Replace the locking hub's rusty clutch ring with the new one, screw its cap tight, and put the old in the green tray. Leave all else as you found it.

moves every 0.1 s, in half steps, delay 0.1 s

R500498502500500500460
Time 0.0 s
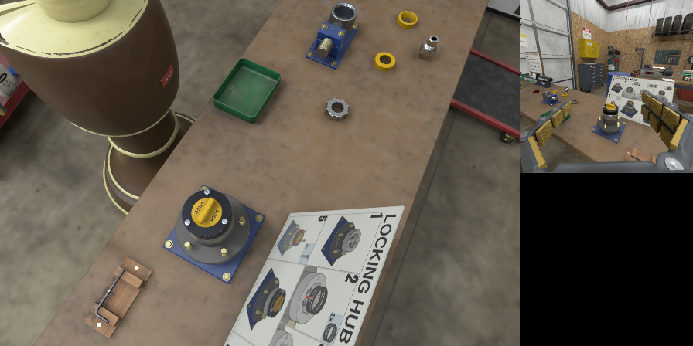C567 R406602304600506499500492400132e363508354

R504500506494498504460
R509502511483494509460
R517504515471486518500
R523508519460480524500
R527512524452474527460
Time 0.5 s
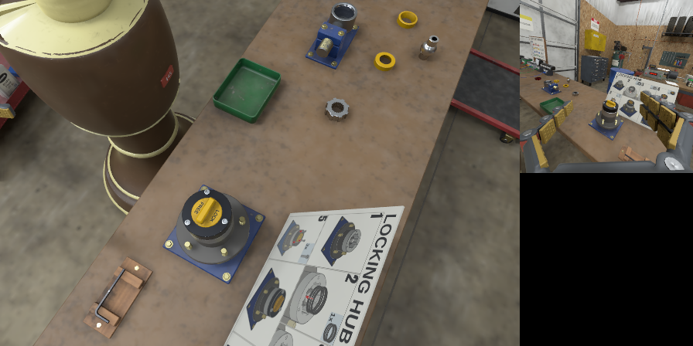C567 R408603306599515504508477403124e365506355

R526514526448468529460
R523514523444462528460
R517514521442458526460
R511514519442456524460
R507514516440452524460
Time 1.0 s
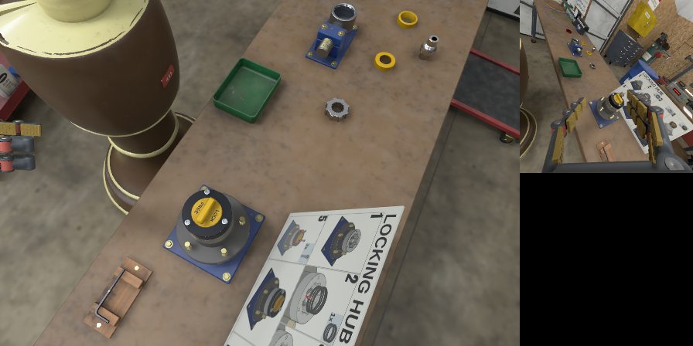C567 R414608312588543520545440434080e376499362

R501514512438446522463
R497514508439442520500
R494514502439438520500
R492514497439432518500
R491514489439426518500
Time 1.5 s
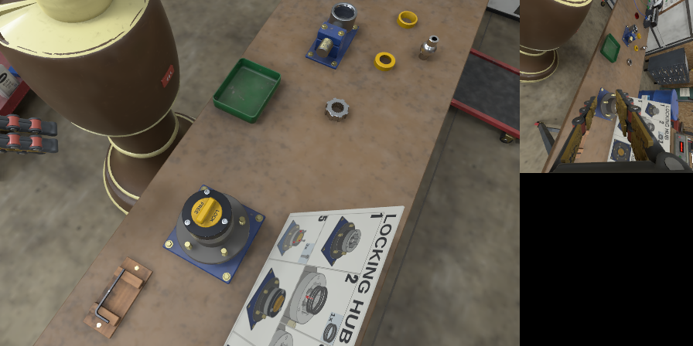C567 R415613313564572527573432506038e386493370

R489516483441422518500
R488516475441418516500
R490516467441414516500
R493514459443412518500
R499514452445410519500
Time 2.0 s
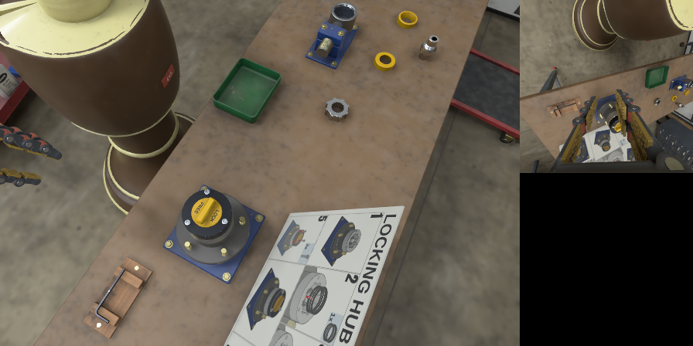C567 R413618306534592518544467583038e394490376

R505514448449406519500
R510514442451406521500
R518514439451406521500
R526514440452406523500
R532512442456410523500
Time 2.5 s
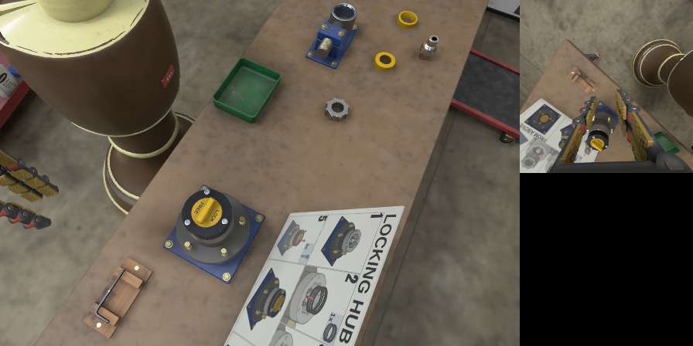C567 R416623291512599493463512592038e400490379

R534510446460416524500
R529508456467432522500
R522506471477452517500
R511502487485474509500
R502498496
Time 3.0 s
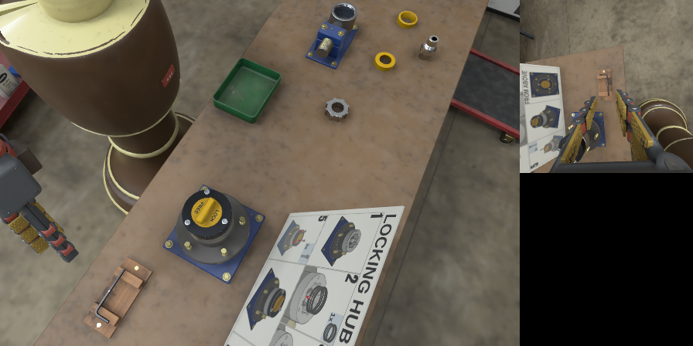C567 R424626279506595470414520547038e404491378

hold
R500496504500500500500
hold
hold
hold
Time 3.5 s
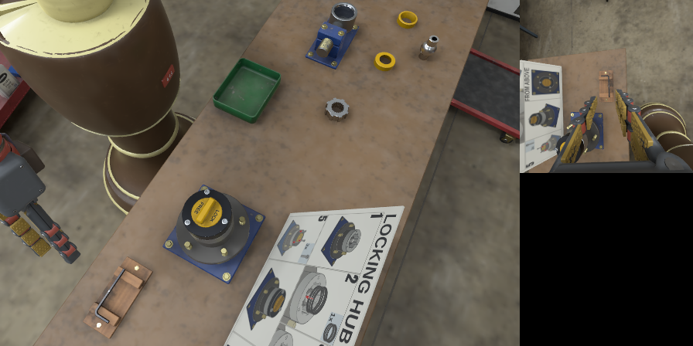C567 R424626279506595468413520545038e405491379

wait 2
R496496504
R496494504
hold
R498494504
hold
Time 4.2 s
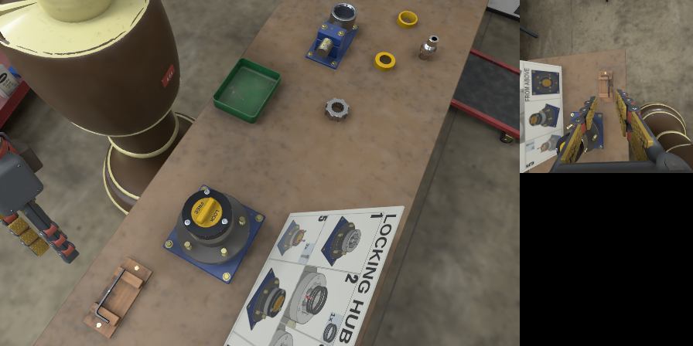C567 R423626279506595468413520545038e405491379

hold
R500512494506500500500
R503532484512500503500
R504554472522500503500
R504568462528498504500
R505580458530498506500
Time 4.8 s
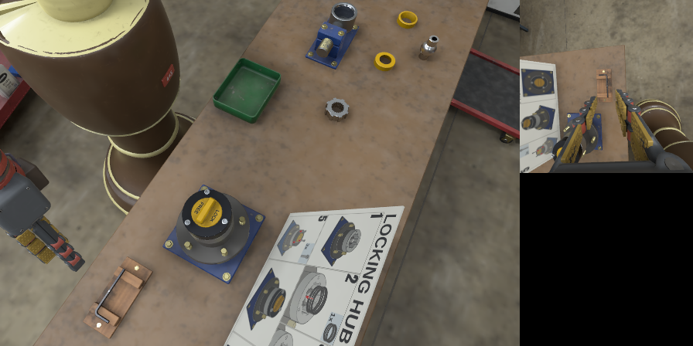C567 R424632275504597477413515547038e406496369

R507586460530498506500
R506584472522498503500
R501574484512500501500
R498554498504500500500
R498532502
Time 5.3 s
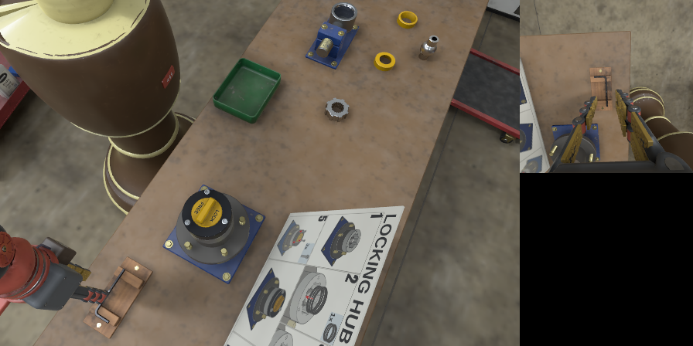C567 R426655266500600501412500547038e411514343

R500514504
R500502502
hold
hold
hold
hold
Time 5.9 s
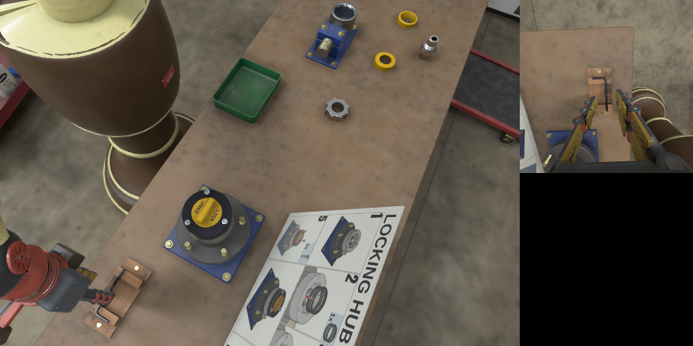C567 R426660266500600500412500547038e411517341

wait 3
R500512502498500500482
R500528502
R500538504
R500536502
R500532504
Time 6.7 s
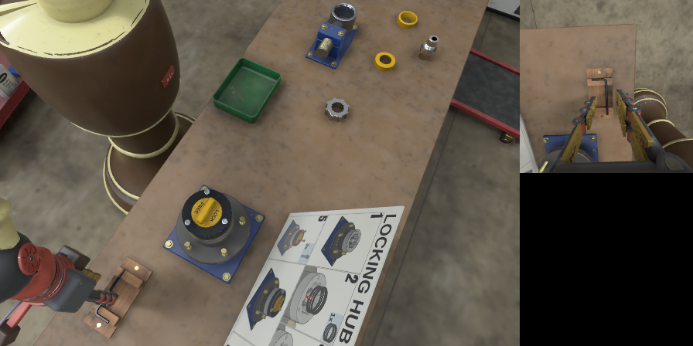C567 R426666266500600500412500547038e412520338

R500526504
R500522504
R500520504
R498510502
R498502502
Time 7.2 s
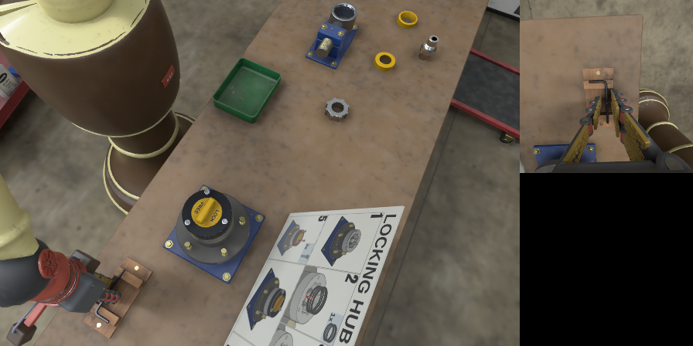C567 R426674266500600500412500547020e412525335

hold
R500496504500500500480
hold
hold
hold
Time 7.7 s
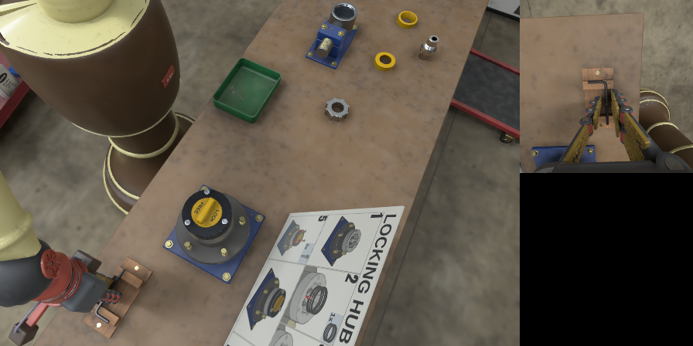C567 R426674266500600500412500547020e412525335

hold
hold
hold
hold
hold
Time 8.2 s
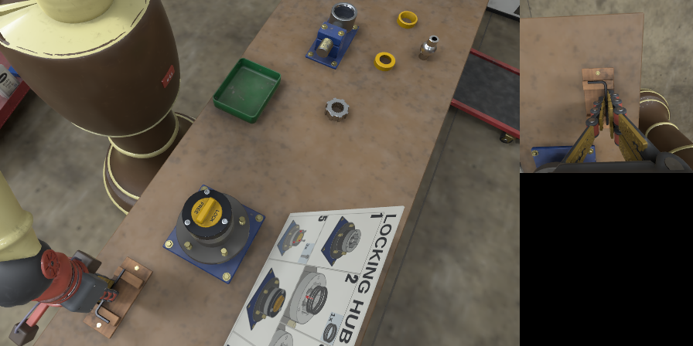C567 R426674266500600500412500547005e412525335

hold
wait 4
R500496500
hold
hold
hold
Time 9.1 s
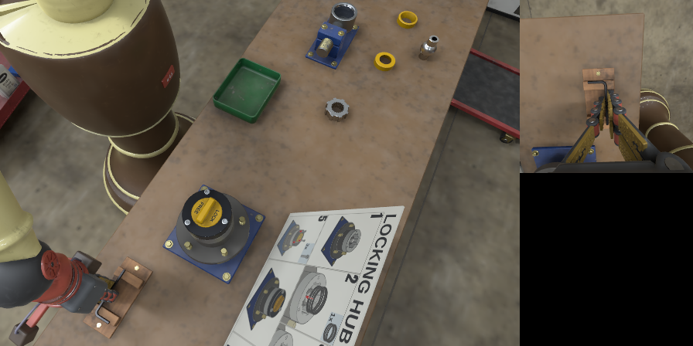C567 R426674266500600500412500547004e413526335

R498478504
R498462506500500502500
R491462509503500508500
R483478515509500517500
R475492518514500525500
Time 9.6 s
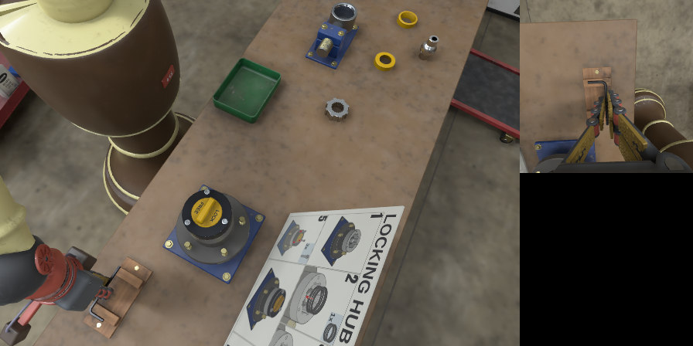C567 R425669267496600501412496547004e413522337

R466498524518500533500
R464498526520502535500
R464496526520502535500
R471500522516500529500
R481508517511500521500
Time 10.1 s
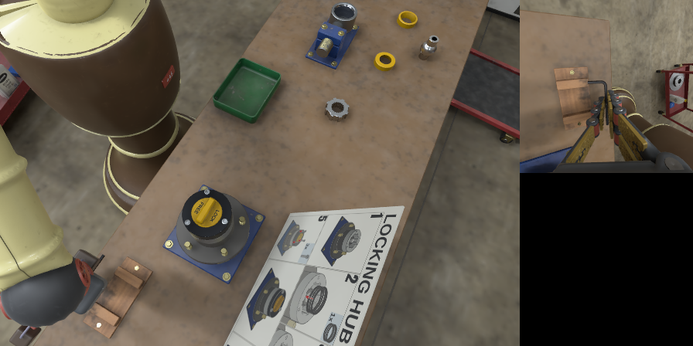C567 R417668272469593517418465544004e418527333

R494516508505500512500
R504522500
R512516495
R514504493
R512494495498500496500
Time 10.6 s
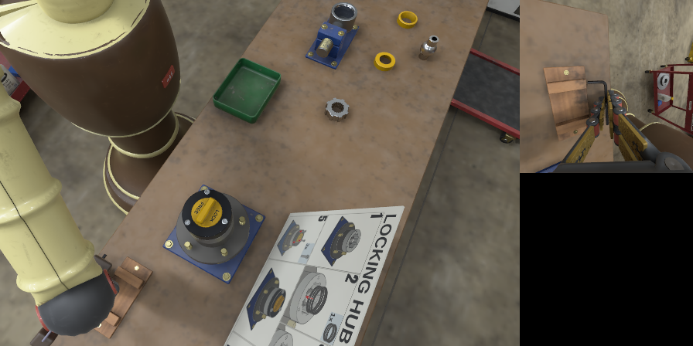C567 R417673273461590520421456543004e422534329

R510490497495500492500
R508486497489498481500
R506482498486498475500
R506482498482498467500
R510482497480500463500
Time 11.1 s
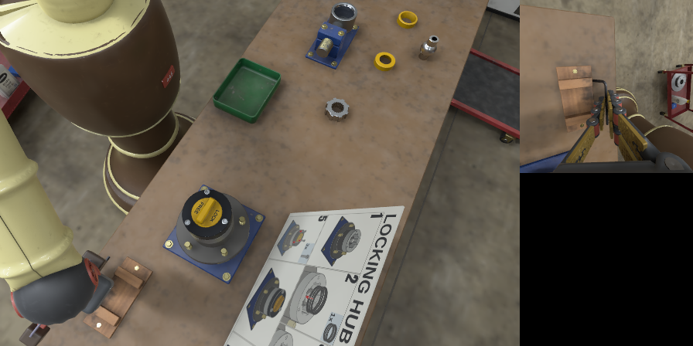C567 R419671272474596513416471545004e419529332

R514482495482500465500
R514486495486500473500
R506486498489500481500
R498482502493500490500
R485466509
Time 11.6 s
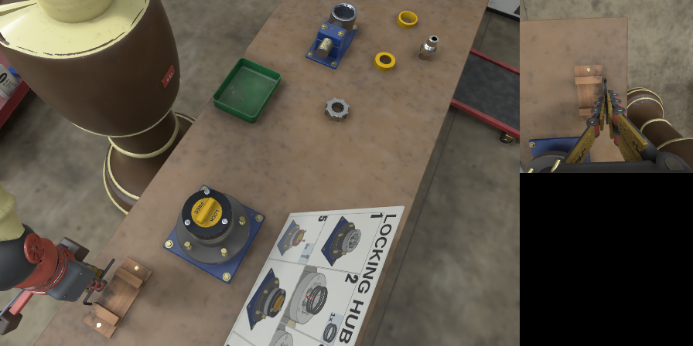C567 R422668270499600500412499547003e411520339

R477450517500500498500
R475446516
R479456515
R489476509
hold
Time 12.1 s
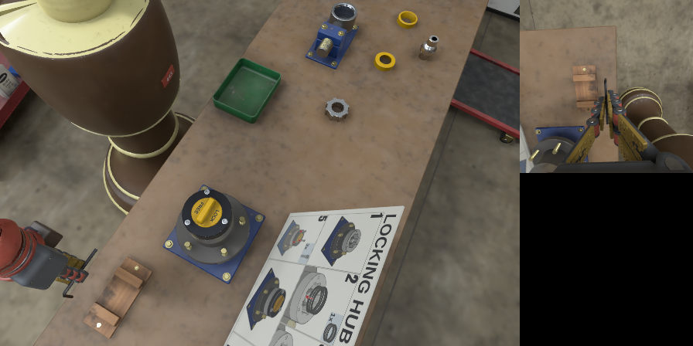C567 R417657273500600499412501547003e407512346

hold
hold
hold
hold
hold
